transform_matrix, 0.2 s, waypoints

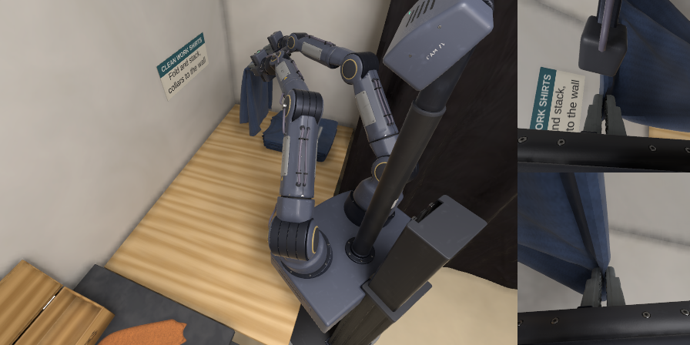R 835 -264 427, 91 5 -42, 39 26 88, 6. L 736 -119 428, 92 0 -40, -39 -27 -88, 5. Base. Camera -203 453 980, 58 -35 -74, -56 -83 -5
right matrix: -0.149 0.390 0.909 0.835 0.964 0.262 0.046 -0.264 -0.220 0.883 -0.415 0.427; gripper: 0.006
left matrix: 0.104 -0.389 0.915 0.736 -0.964 -0.265 -0.003 -0.119 0.244 -0.882 -0.403 0.428; gripper: 0.005
base: 0.000 0.000 0.000

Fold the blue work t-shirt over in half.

right matrix: -0.147 0.380 0.913 0.838 0.965 0.258 0.048 -0.264 -0.217 0.888 -0.405 0.425; gripper: 0.001
left matrix: 0.104 -0.386 0.916 0.740 -0.966 -0.258 0.001 -0.118 0.236 -0.886 -0.400 0.425; gripper: 0.000
